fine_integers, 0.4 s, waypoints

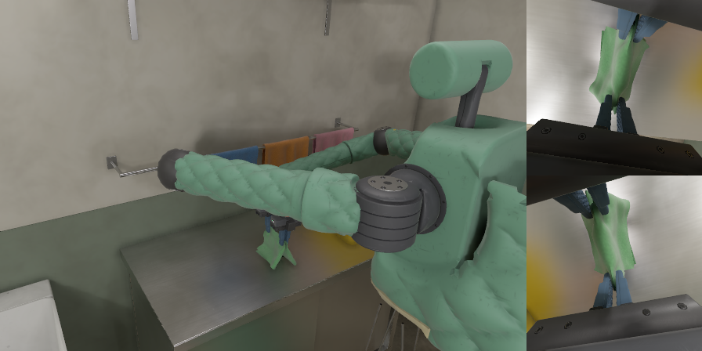R 767 -48 107, -7 1 -100, 20 98 -1, 8. L 663 -28 108, 7 -1 -100, -20 -98 0, 10. Base. Camera -270 881 948, 70 -59 -40, -64 -77 3
76708,-4781,10701,-3043,-30568,2,788,66253,-2792,10776,31208,-3203,1069,1022,0,0,0

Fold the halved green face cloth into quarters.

76819,-4647,13359,-3175,-30552,-29,497,66334,-2717,13341,31196,-3199,1026,597,-1,3,1
